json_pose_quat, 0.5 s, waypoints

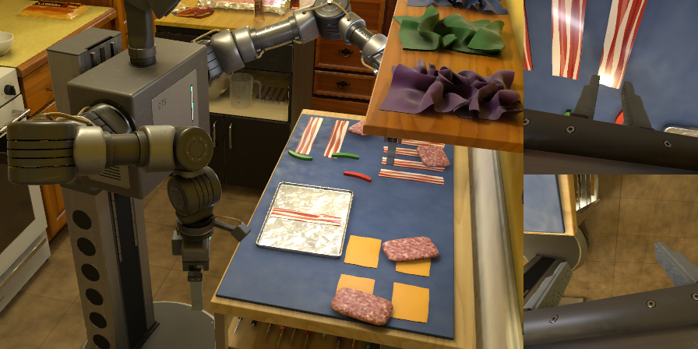R 400 -399 113, 0 0 -100, 42 -91 0, 110. L 606 334 61, 0 0 -100, 15 -99 0, 30. Base. Camera 872 -1229 916, -33 79 -51, 92 39 1
{"right": {"position": [0.400, -0.399, 0.113], "rotation": [0.001, 0.977, 0.214, 0.001], "gripper": 0.110}, "left": {"position": [0.606, 0.334, 0.061], "rotation": [0.001, 0.997, 0.076, 0.001], "gripper": 0.030}, "base": [0.000, 0.000, 0.000]}

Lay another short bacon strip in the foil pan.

{"left": {"position": [0.608, 0.334, 0.022]}}
